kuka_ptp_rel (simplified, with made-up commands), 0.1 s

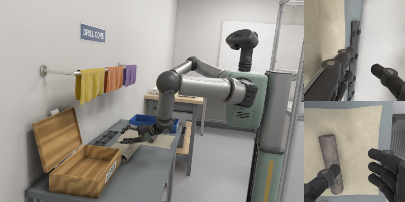R joints 112 36 -116 116 -71 10 -14, 475 -173 96, 0 0 -100, -100 -2 0, 44, tips 0 -32 145, 23 30 147, 0 30 147, -23 30 146. L joints 100 32 -136 118 -16 -73 -36, 628 149 79, 91 1 -41, 41 1 91, 35, tips 0 36 142, 23 -9 156, 0 -17 157, -23 -9 155. Torso joints 697. Base. Camera 209 1460 534, 21 -96 -17, -97 -23 7

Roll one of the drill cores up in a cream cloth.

R: GRIP(44.1)
L: PTP_REL {A1 -0.92, A2 1.33, A3 1.52, A4 1.83, A5 -1.49, A6 -1.20, A7 -0.09}
L: GRIP(35.0)
